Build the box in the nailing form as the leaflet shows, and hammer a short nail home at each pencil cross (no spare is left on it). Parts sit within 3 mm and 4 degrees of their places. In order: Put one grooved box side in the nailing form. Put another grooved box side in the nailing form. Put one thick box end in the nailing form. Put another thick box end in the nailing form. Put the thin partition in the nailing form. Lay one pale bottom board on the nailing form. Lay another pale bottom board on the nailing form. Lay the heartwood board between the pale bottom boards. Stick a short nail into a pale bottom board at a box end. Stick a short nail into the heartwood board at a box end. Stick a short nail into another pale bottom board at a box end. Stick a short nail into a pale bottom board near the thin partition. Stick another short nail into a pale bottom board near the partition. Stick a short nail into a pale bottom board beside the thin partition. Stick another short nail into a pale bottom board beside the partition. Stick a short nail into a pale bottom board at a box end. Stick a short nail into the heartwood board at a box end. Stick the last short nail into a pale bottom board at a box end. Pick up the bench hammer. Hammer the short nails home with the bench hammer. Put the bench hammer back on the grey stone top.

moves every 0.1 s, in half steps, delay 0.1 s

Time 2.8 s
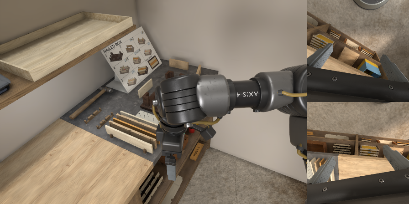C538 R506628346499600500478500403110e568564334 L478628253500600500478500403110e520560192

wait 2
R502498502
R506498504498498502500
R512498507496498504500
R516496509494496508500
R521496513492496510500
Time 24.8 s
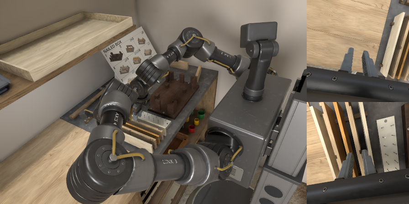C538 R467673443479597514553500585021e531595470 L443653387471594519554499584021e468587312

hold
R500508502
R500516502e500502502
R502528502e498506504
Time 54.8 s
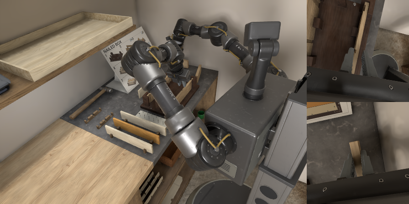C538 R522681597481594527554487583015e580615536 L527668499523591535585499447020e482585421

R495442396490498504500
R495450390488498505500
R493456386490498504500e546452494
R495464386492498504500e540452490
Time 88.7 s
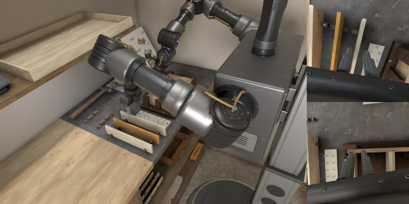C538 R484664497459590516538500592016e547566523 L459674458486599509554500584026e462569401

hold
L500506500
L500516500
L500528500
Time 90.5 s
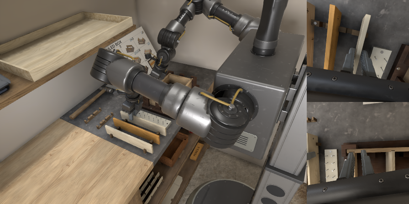C538 R485664497459590516538501592016e547566523 L459686458485599509553500585010e460580403

hold
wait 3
R500490494494500498540 L500484500
R499480486486500499540 L502464500502500500500
R501464476476500497540 L504442504510500496500
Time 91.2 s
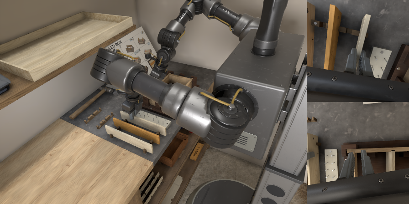C538 R484664497459590515538501592016e548566523 L459685458485599509553501585008e460580403

R505454468468500495540 L510432510518500489500
R504444462464500496531 L511432516525500483500
R504444460462500494500 L513442519531502479500
R504442460462500494500 L515450523533502479500
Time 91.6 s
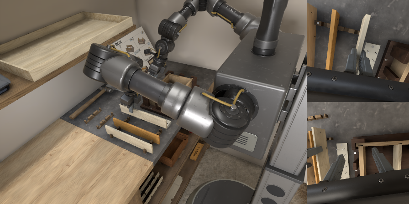C538 R485656492461592498538518591070e554564528 L460673460490598518553489584008e456573395

R504442462464500494500 L515450525535500478500e469502427
R506442462464502494500 L517450525535500478500
R508442462464502494500e531496519 L517450525535500478500
R508442464464502494500 L519452523533502477500
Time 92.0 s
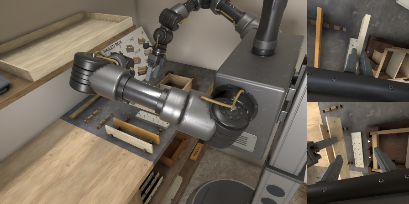C538 R486644484465591476540538584073e561563532 L463663464504591540550463579008e450573381

R508444464466500494500 L517454523533502477500
R507456470470500493500 L515454523535502476500
R505466478476500495500 L513456523535500478500
R501482488 L513454521535500478500
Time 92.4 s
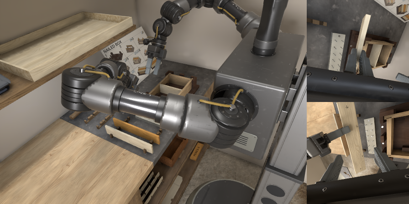C538 R488634477469584456543554573073e566564535 L467654469517579559543440567008e446579369

L513456519533500479500
L511464516529500481500
L505474512521500485500
L502486506
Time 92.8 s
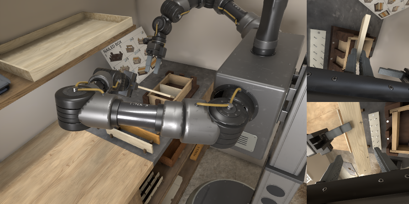C538 R488631476470582452543557570073e566565536 L469646473526561575533422552008e443587360

hold
L502498500502500500500
hold
hold
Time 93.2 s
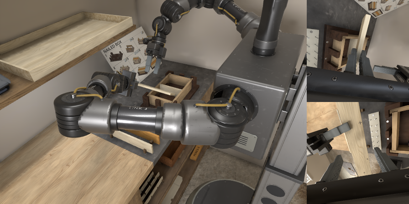C538 R488632476470582452543557570073e566565536 L469644474528556578531418548008e443589359

hold
R496512492
R491526484500502500500
R485544473
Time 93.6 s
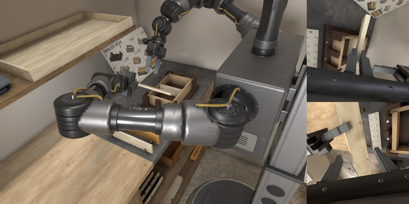C538 R488632475470582452543557570073e566565536 L469644474528556578531418548008e443589358

R478554465
R479552467500500502500
R483542473 L500500500
R491528482
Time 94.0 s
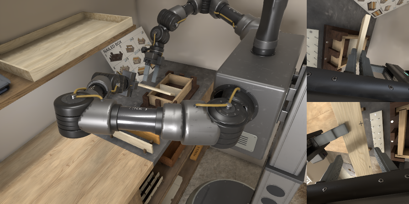C538 R484641470469582452544557569073e559571534 L469644474528556578531418548008e443589358

R495518488
hold
hold
hold
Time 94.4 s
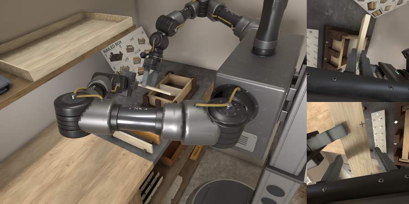C538 R483646467469582452544557569073e556574533 L469644474528556578531418548008e443589359

hold
R500500500
R500500500500500500460
R500500500500500500460
R500500500500500500460
R500500500500500500460e498494496
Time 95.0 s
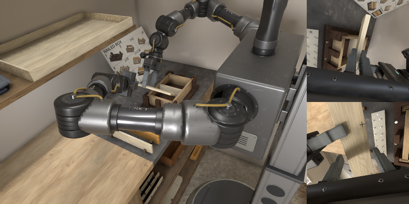C538 R482646467469582452544557569060e556574533 L469644474528556578531418548008e443589359

R500498500500500500460
R500498500500500500490
R500498500500500500490
R500500500500500500490
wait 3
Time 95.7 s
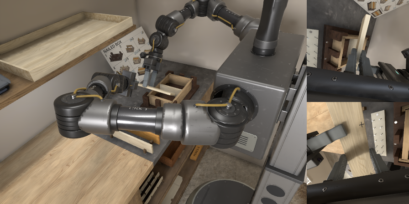C538 R482646467469582452544557569053e556573533 L469644474528556578531418548008e443589359

hold
L500500500500500500518
hold
hold
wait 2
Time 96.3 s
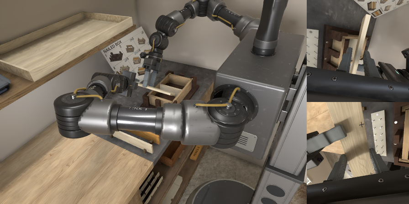C538 R482646467469582452544557569053e556573533 L469644474528556578531418548026e443589359

hold
R502502504 L497492488e502484492
R505508512 L491484474498500500500e501480478
R511516526502498500500 L480480455494500504500e502468462
R516522535504492500500 L473488441486500507500e502470456
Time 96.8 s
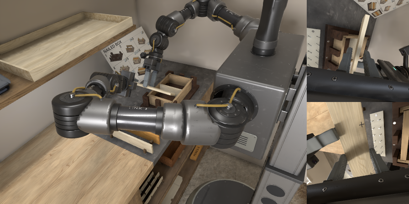C538 R483647469469582452544557570053e557573533 L468643471528557577531418548026e443587357

R516522539510480500500 L467512441477502513500e505462476
R516518537514470501500 L468536447471502517500e506464500
R516516537516464501500 L468554453465502522500e509458524
R518516537518464499500 L468556451463500522500
